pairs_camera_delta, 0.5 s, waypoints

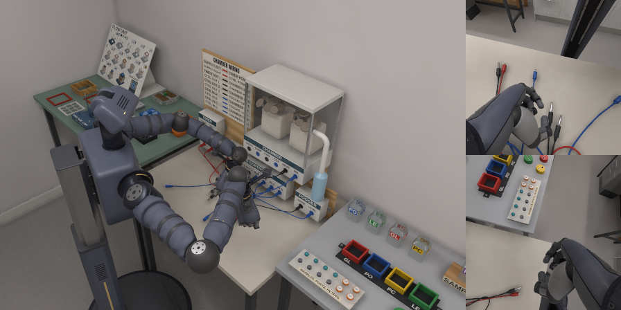R 58 226 1470, -9 36 93, 41 86 -30, 9, tips 18 30 106, 18 64 108, 7 43 74, -10 40 66, -22 39 60. L -83 153 1864, -40 35 85, 19 -87 45, 7, tips 18 -31 106, 18 -63 108, 6 -43 74, -10 -40 66, -22 -39 59. Base. Camera 2133, 1 -79 -61

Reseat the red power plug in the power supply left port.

R: position x=+0 y=+0 z=+0 grip=+1 thumb thumb_x=+0 thumb_y=+1 thumb_z=+0 index index_x=+0 index_y=+0 index_z=+0 middle middle_x=+0 middle_y=+0 middle_z=+0 ring ring_x=+0 ring_y=+0 ring_z=+0 little little_x=+1 little_y=+1 little_z=+0 | L: position x=+39 y=+59 z=-68 rotation rx=-17.6 ry=-25.8 rz=-21.0 grip=+1 thumb thumb_x=+0 thumb_y=+1 thumb_z=+0 index index_x=+0 index_y=+0 index_z=+0 middle middle_x=+0 middle_y=+0 middle_z=+0 little little_x=+0 little_y=+0 little_z=-1
